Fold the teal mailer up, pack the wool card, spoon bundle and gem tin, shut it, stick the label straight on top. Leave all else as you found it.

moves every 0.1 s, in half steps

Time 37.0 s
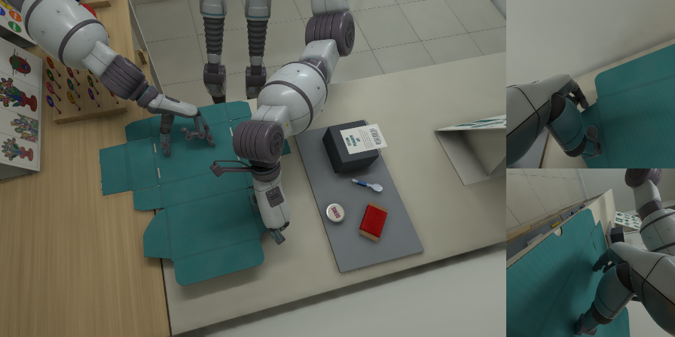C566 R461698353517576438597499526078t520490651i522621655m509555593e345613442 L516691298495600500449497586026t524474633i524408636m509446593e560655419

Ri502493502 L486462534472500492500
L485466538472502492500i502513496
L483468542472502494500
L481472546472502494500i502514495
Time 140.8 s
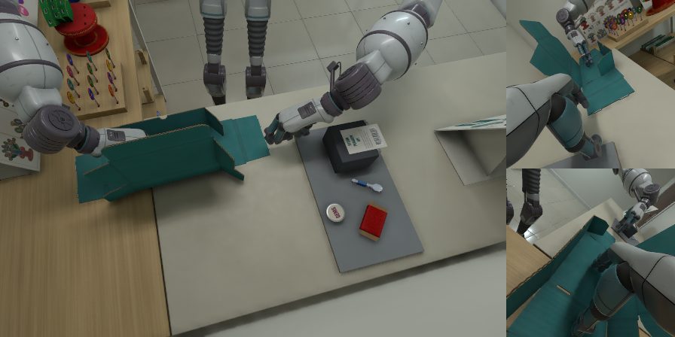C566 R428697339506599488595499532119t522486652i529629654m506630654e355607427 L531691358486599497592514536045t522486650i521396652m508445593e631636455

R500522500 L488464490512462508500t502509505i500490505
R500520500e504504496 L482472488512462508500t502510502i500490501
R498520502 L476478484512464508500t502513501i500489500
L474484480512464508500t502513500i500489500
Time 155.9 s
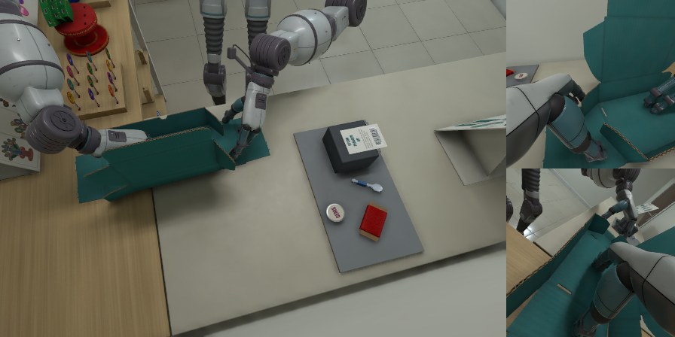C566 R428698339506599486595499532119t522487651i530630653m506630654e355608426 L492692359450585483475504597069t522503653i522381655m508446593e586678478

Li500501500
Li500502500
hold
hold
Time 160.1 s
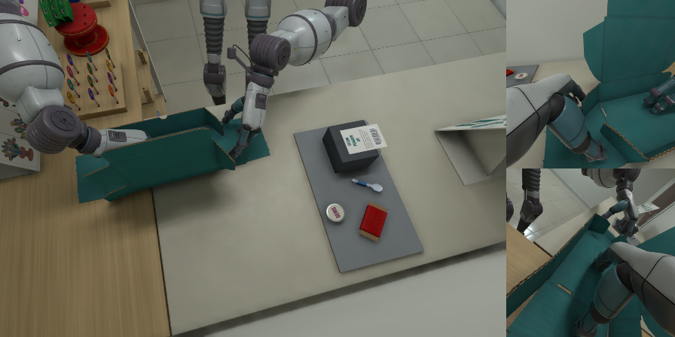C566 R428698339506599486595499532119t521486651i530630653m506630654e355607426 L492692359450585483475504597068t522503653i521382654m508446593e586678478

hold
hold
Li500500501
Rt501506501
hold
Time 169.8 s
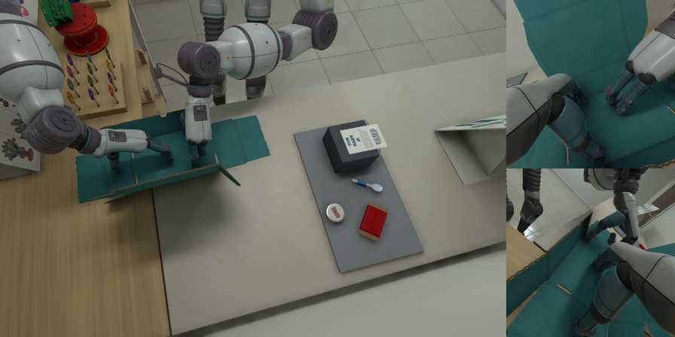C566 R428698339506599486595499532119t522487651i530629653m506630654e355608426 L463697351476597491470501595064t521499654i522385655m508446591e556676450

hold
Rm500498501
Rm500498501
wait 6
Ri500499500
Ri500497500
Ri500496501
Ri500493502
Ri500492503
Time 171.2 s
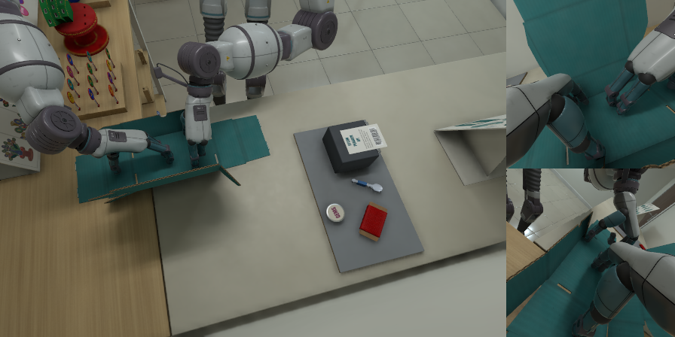C566 R428698339506599486595499532119t522487651i530627654m506630654e355607426 L463697351476597491470501595064t521499654i522385655m508446591e556676450

Ri500491503
hold
Ri500493501
Ri500493501m500499501 L498502498
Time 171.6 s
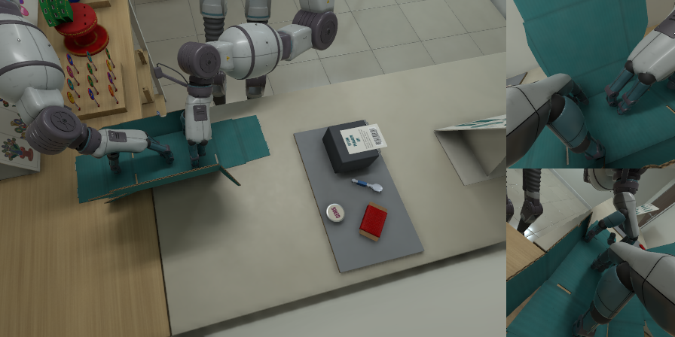C566 R429698339506599487595499533119t522487651i530625655m506629655e355608426 L463697351476597491470501595064t521499654i522385655m508446591e556676450

L486502494500500494500m500500501
L474500490502500490500m500500502
Ri500492502 L464498490502500488500
Ri500491502m500501500 L468492490502500488500
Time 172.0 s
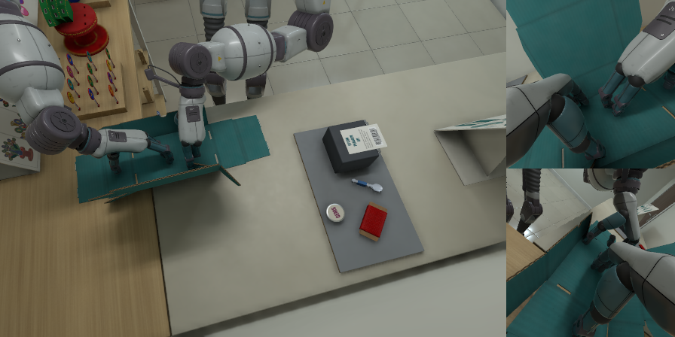C566 R429698339506599487595499532119t522487651i530624655m506629655e355608426 L460697350480598492470502595064t521499654i522384655m508446592e551675447

Ri500490502 L486454494500500492500e480486470
L502412498498502496500e494482466
Ri500489502 L512388500e498480464
L518392504i499501500e498480466
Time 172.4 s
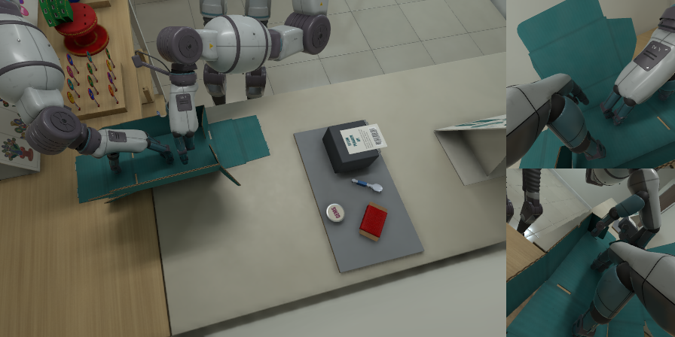C566 R429698339506599487595499532119t523487651i530624655m506629655e355608426 L458682350484598491471504596064t521500654i522384655m508446593e548672440

Rm500501499 L546422513500506498500t500497500i499504500e532488482
L574458519500512498500t500494500i500508500e572498505
L580488521498524496500t500490500i500510500e594500517
L566498517498534496500t500491499i500511495e598494515
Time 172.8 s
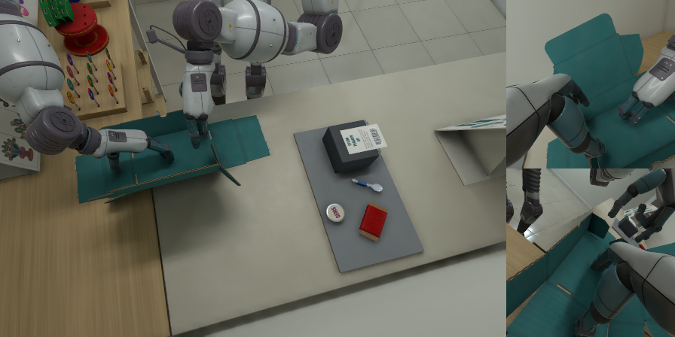C566 R429698339506599487595499532119t523487651i529623655m506630654e355608426 L470671354485598491479506598055t521494654i521392655m508446593e560670440

L554502513496540496500t500492495i501510489e600486513
Ri501490502 L550502511496540496500t501491489i501506491
L550504513496540496500t502491485i502503492
L550504513496540498500t502493494i500501501
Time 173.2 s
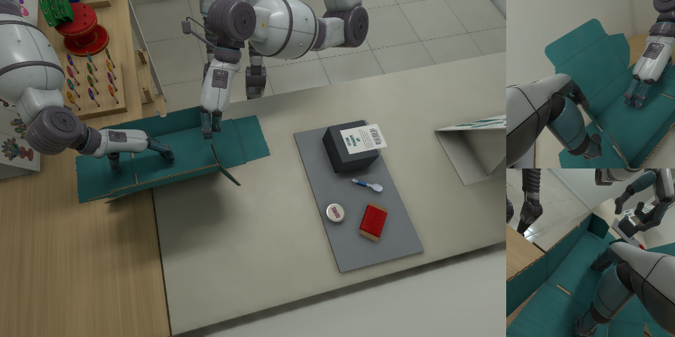C566 R429698339506599487595498532119t523487651i530623655m506630654e355608426 L481671357487599492507509599036t523481644i523403644m508446593e579667443

L552504513496540498500t500493503i502511493m500500497
L552504513498540496500t500500499i501502496m501500500
L550504513498542496500t500498497i500500501m500500499
L550504511496542498500t501493493i500501503m500500498
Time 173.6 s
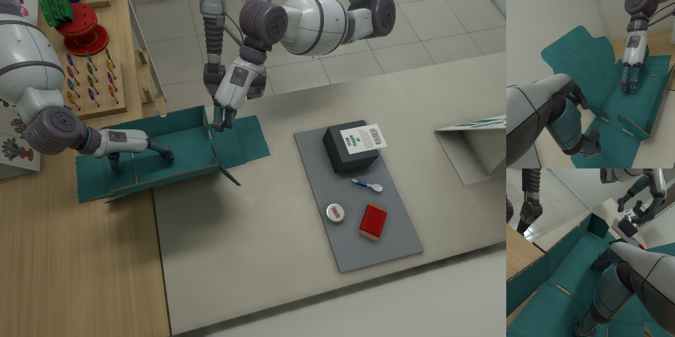C566 R429698339506599487595498532119t523487651i530623655m506630654e355608426 L491671360488599492535511593030t524477641i524407641m509446592e598660447

L552504511496540498500t501489494i501509500m500501496
L552504513496540498500t501492496i501508497m500500496
L550506513496540498500t500498499i500503499m500500496
L548512513498540498500t500502500i500498500m500500496
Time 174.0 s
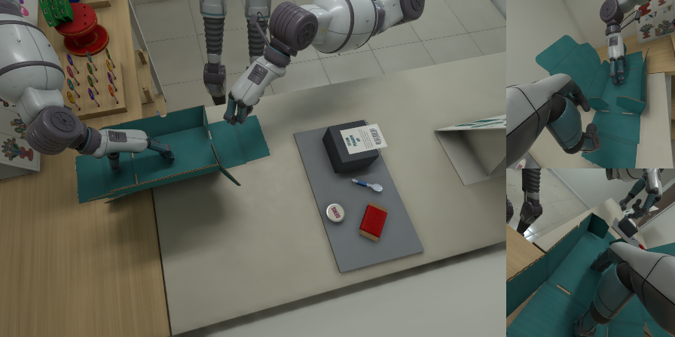C566 R429698339506599487595498532119t523487651i530623655m506630654e355608426 L501671364489599492560514579017t524468636i524415641m509446587e615650450

L542524509498540496500t499511502i499490499m500500506
L534536506496540496500i499491498m500500507
L524548502496540498500
L514552500496540498500t500503500
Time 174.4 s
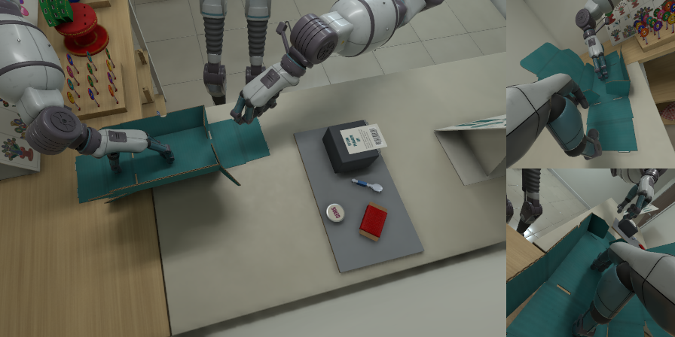C566 R429698339506599487595498532119t523487651i530623655m506630654e355608426 L508678366490599492580513558031t523478638i524405639m509446593e625642452

L510554496496540496500
L508558498498540496500
L508572498498532498500
L510580498498524498500
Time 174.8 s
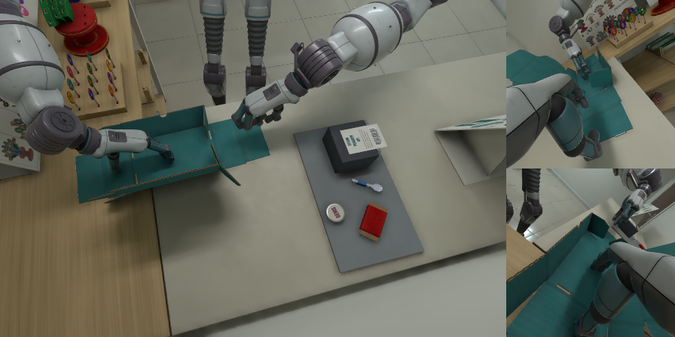C566 R429698339506599487595498532119t523487651i530623655m506630654e355608426 L510689366490599491593513534033t523479638i523405639m509446593e626639450

L506560500
L502522498500504500500
hold
hold
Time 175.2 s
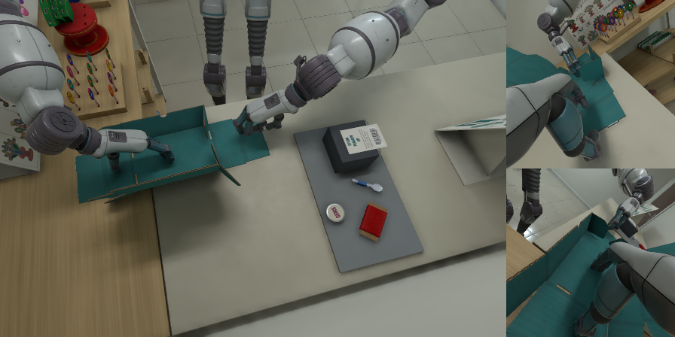C566 R429698339506599487595498532119t523487651i530623655m506630654e355608426 L511697366490599492595512529033t523479638i523405639m509446593e625641451

hold
hold
hold
hold
hold
hold
hold
hold
hold
hold
hold
hold
hold
Ri500489502
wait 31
L498518494
L498532492
L498536496
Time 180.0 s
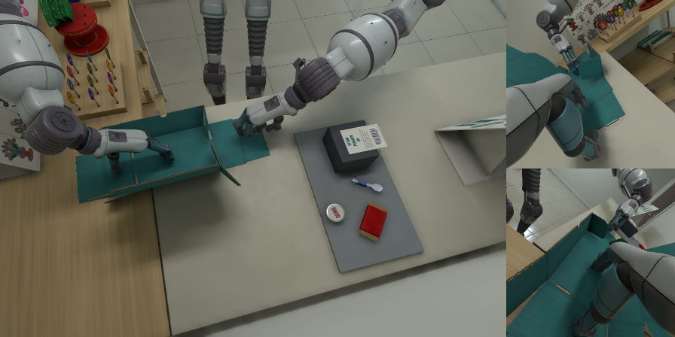C566 R429698339506599487595498532119t523487651i529623655m506630654e356608426 L511700366490599492595512529033t523479638i523405639m509446593e624642451

L498526496
L498516498
Ri501489502
hold
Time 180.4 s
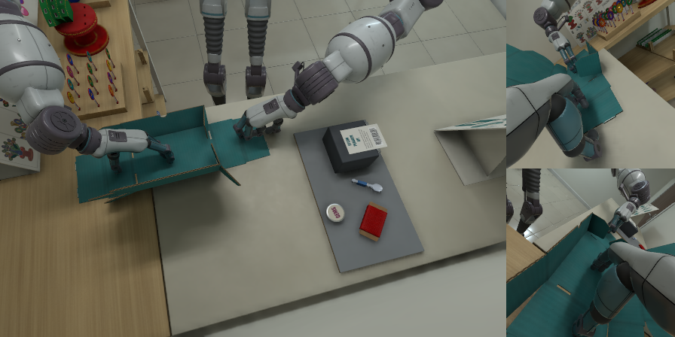C566 R429698339506599487595498532119t523487651i529623655m506630654e356608426 L511702366490599492595512529032t523478636i523405639m509446593e623642451

Lt500501502
hold
hold
Lt501502502
Lt501502503
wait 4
Lt501502502
hold
Ri502490502 Lt502503502
L496514496
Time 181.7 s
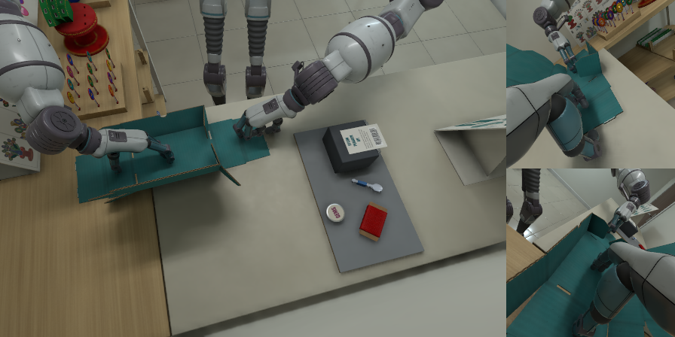C566 R429698339506599487595498532119t523487651i529623655m506630654e356608426 L511702366491599492595511529032t523478637i523405639m509446593e623642451

L492514494
L488514494
L482514494
L480514494t501501502
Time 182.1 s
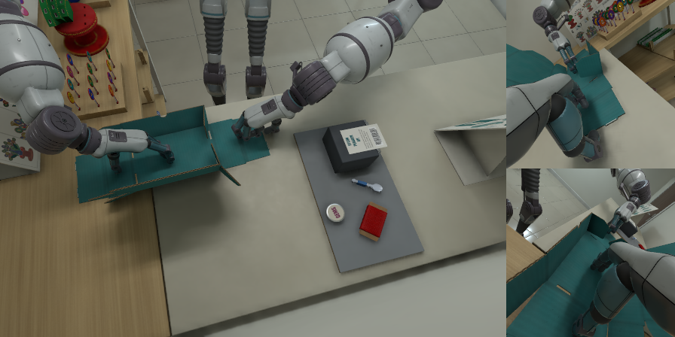C566 R429698339506599487595498532119t523487651i530622655m506630654e356608426 L510701365491599492595511529034t524480638i523405639m509446593e622643450

L480514494
L482514494t500500502
L486514496
L488516498t500498501
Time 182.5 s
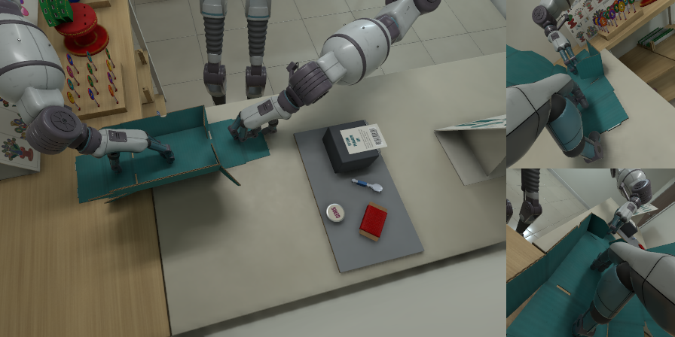C566 R429698339506599487595498532119t523487651i530622655m506630654e356608426 L508701364492599492595511530036t524482639i523405639m509446593e620644449

Ri501490502 Lt500497501
Lt500496500
Lt500495500
hold
Lt500494499
hold
Lt499493499
